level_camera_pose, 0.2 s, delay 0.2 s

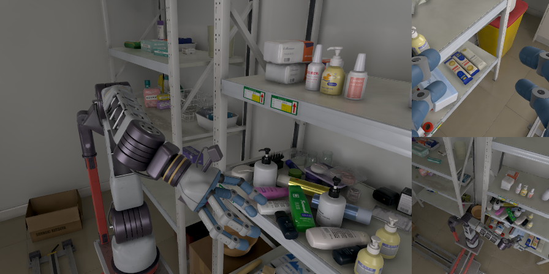R 83 339 424, 83 48 -27, -31 0 -95, 75, tips 18 -46 147, 18 45 147, -18 45 147, -18 -45 147. Base. Camera 627, 0 38 93, 100 0 0
R521585356583548473469500405075t500500500i500500500m500500500r500500500 B500500500

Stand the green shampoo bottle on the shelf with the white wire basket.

R520595356583548472469500405075t500501500
